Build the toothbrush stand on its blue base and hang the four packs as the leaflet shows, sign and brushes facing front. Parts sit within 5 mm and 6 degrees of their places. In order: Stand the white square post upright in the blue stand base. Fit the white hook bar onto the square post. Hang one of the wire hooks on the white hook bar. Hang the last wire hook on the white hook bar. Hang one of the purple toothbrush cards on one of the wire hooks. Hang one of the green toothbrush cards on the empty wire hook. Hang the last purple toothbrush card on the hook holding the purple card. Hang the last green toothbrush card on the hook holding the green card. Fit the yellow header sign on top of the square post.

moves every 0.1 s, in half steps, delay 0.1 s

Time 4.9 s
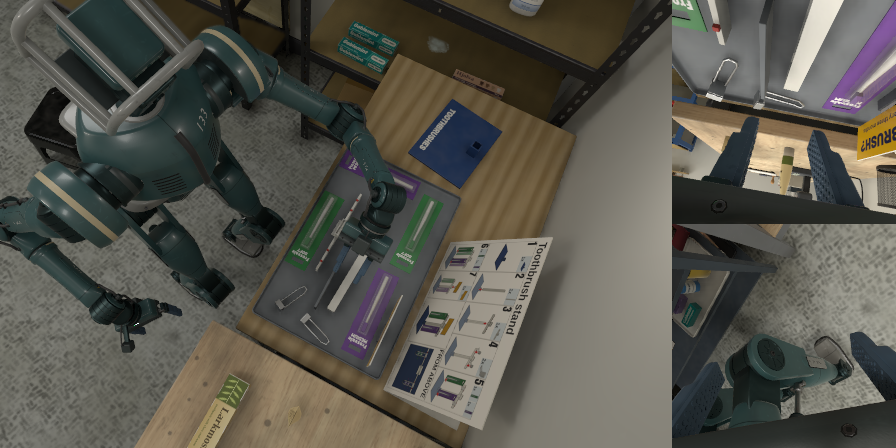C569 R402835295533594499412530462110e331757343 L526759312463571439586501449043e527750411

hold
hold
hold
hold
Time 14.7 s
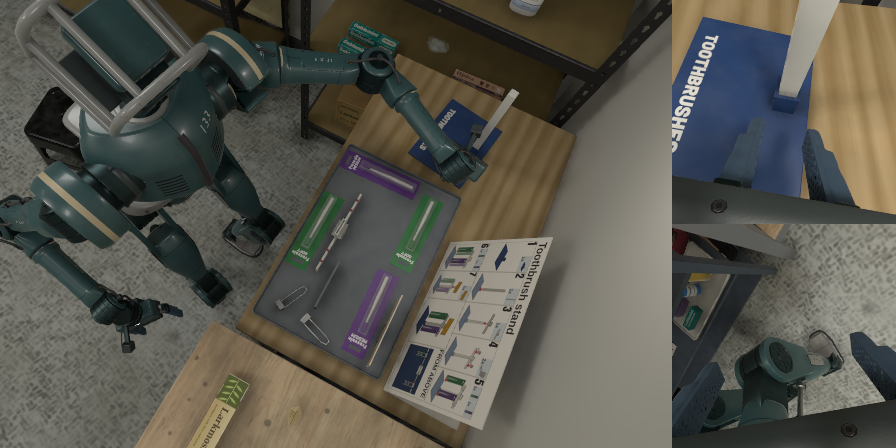C569 R402835295533594499412530463110e331757343 L605765397539574555575510434034e539717425

L409500422500534563500
L406498428498534564500
L407496434496532562500e503478462
L403494438494530564500e500470466
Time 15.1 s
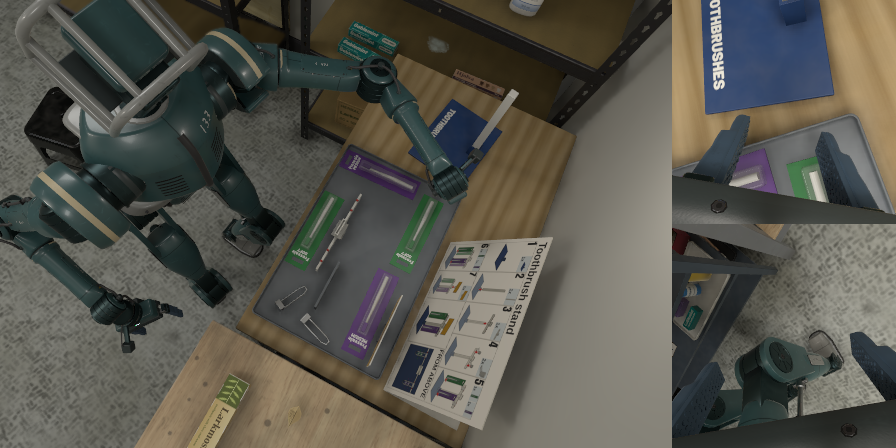C569 R402835295533594499412530463110e331757343 L586764381515586548545537419067e539715418

L399492441490530565500e502466464
L396490443488530565500e500468470
Re502500500 L398488445486530563500e498474469
Re500498500 L396488445482530560500e498476471
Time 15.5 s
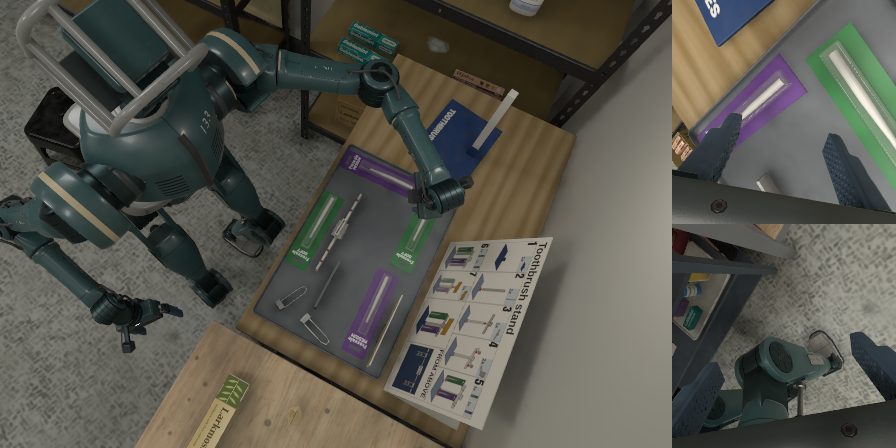C569 R402835295533594499412530463110e331757343 L564763368484589542506544410071e539708411

Re500500502 L390488444478530560500e495478473
L384488445474532559500e495474477
L384490445473532555500e495480473
L395496453476526547500e497498475
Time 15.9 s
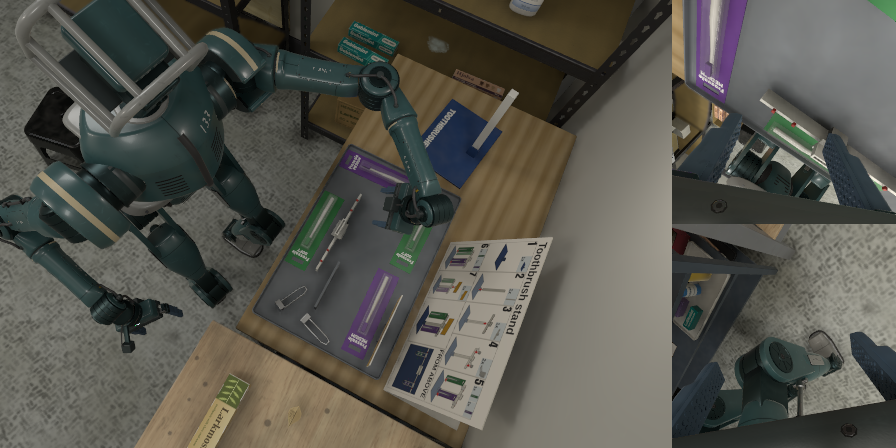C569 R402835295533594499412530463110e331757343 L541760357456582536469523408071e538703405

L414504461479520536500e498514486
L443518475483514524500e499520494
L467522486488510515500e501522494
L487516494
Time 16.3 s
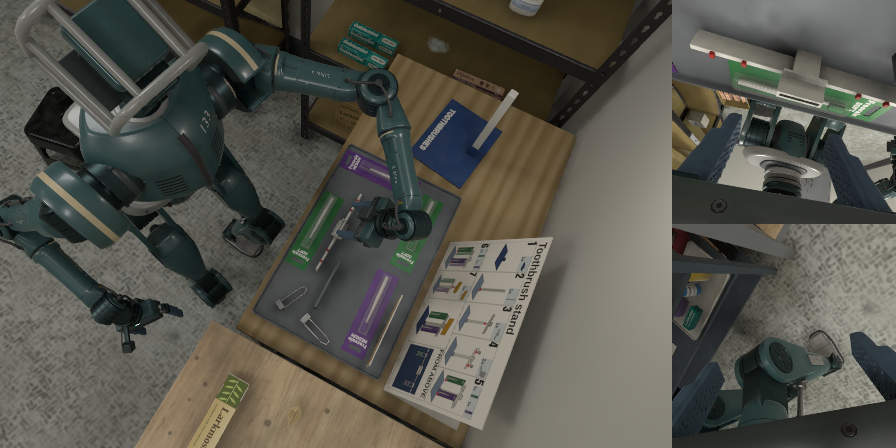C569 R402835295533594499412530463110e332756343 L525762350442575532453502412071e538707403

hold
hold
hold
hold
hold
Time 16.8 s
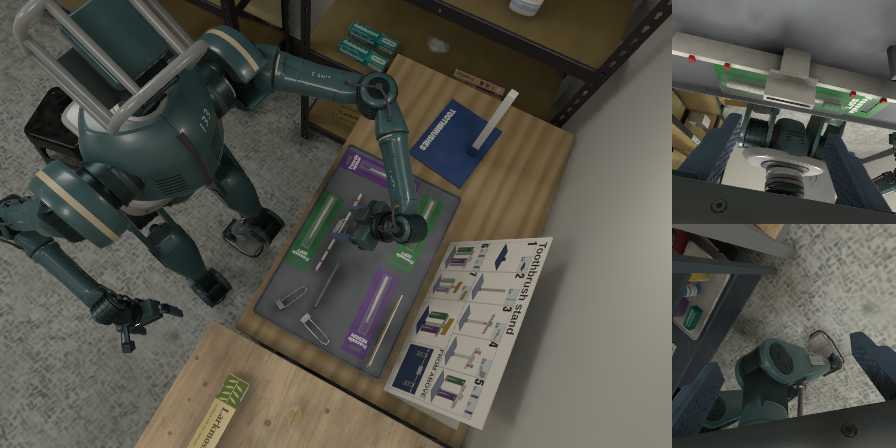C569 R402835295533594499412530463110e332756343 L524763349441574532452500412071e538707403

L502500500
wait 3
L496512503500500500488
L491526505
L491542505502498500500
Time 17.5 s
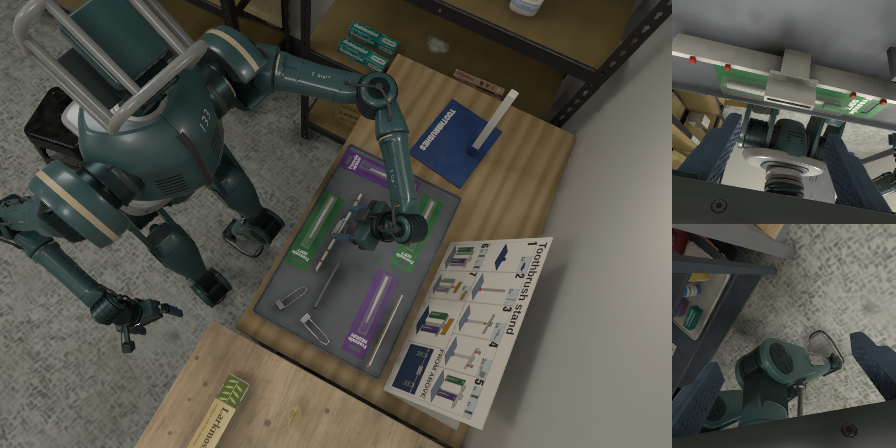C569 R402835295533594499412530463110e332756343 L523765350442575532452500412065e538709403

L494550503
L496542501
L498526502
L500512500
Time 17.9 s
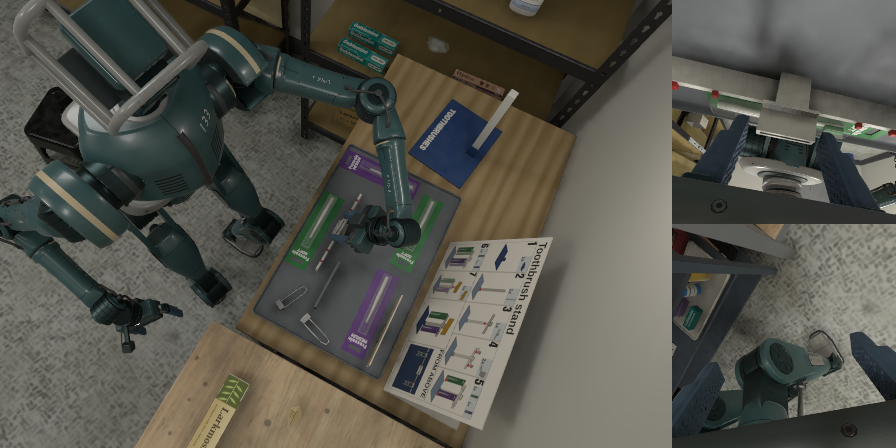C569 R402835295533594499412530463110e332756343 L522774350441574532453501412059e537713403

hold
hold
L500498500500500500460
L500498500500500500460
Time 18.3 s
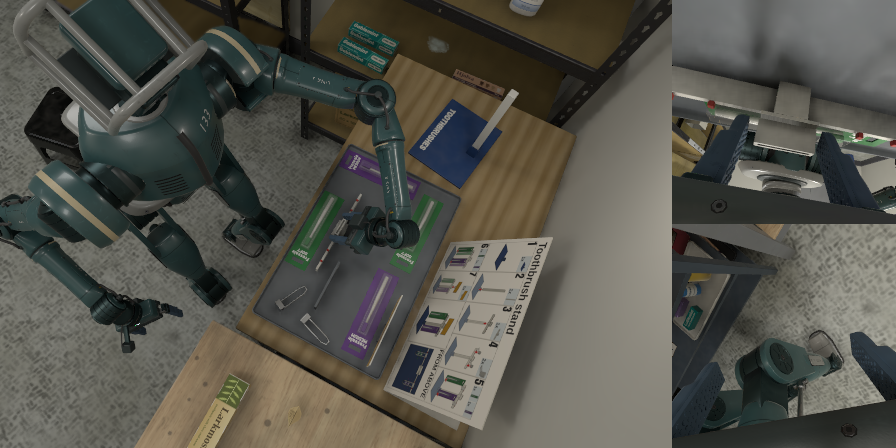C569 R402835295533594499412530463110e332756343 L522775350441574532453501412059e537713403

L500500500500500500460
L500500500500500500460
L500500500500500500490
L500500500500500500490
L500500500500500500490
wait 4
L500482500
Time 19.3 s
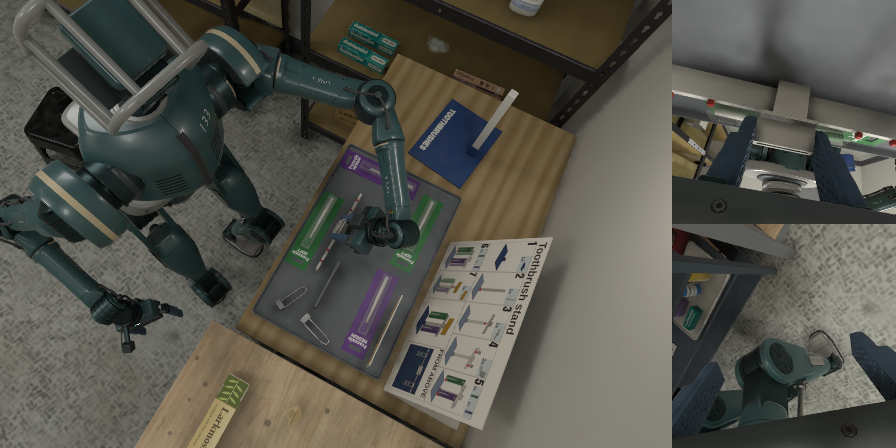C569 R402835295533594499412530463110e332756343 L522774350441574532453501412047e537713403

L502460500500498500500
L506436503496490498500
Re500500498 L513420506494478497500e508456545
L533406514490460497500e509454572
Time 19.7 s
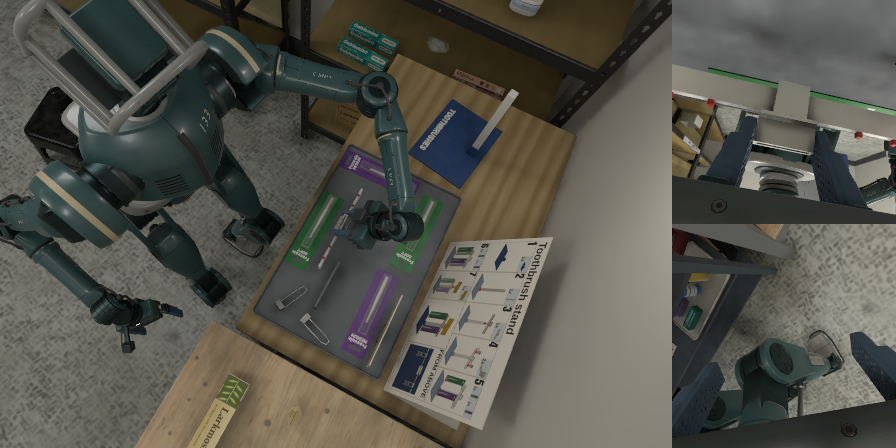C569 R402835295533594499412530463110e332756343 L523763351440576526460499408047e539707408

L551402525486446498500e504458601
L563408532484438500500e496466610
L566414534486434502500
L566418534488436502500
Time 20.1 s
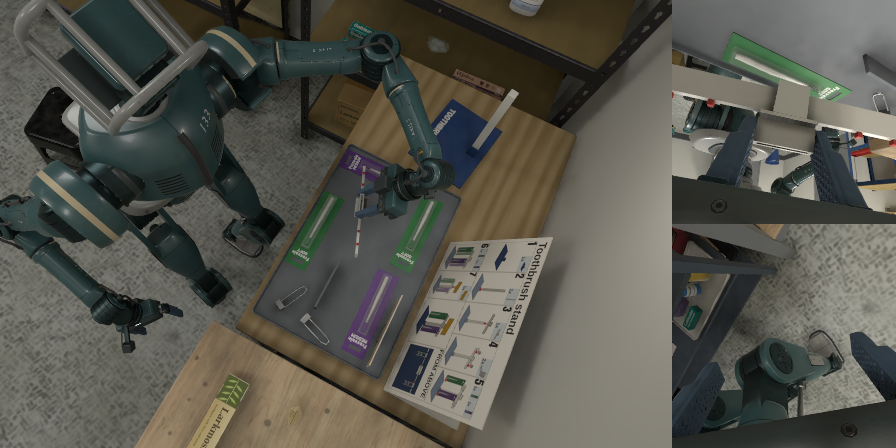C569 R402835295533594499412530463110e332756343 L536743357437577490503489401047e538700430

L568426537487436504500
L570430539487436506500
L569434541489436509500
L569436541491436509500
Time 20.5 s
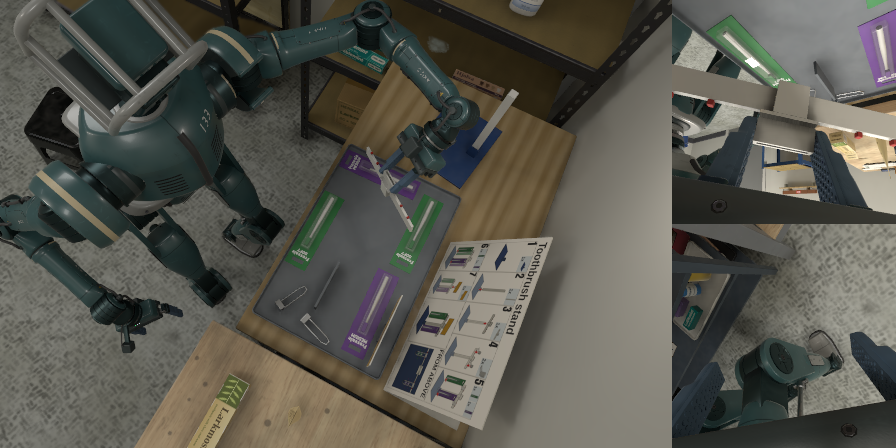C569 R402835295533594499412530463110e332756343 L550728365447572455548482414047e533699448

L569438543493434511500
L569440547493434511500
L568444549493434511500e471496551
L570446549495436511500e472494543
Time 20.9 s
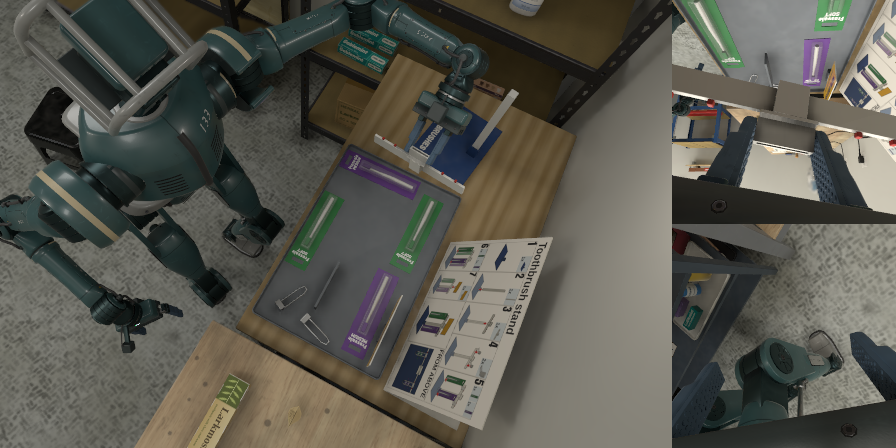C569 R402835295533594499412530463110e332756343 L565716375470566431584484449047e527699460

L568450551497436512500
L570452555498436514500
L569454561500434514500
L569456563502436512500
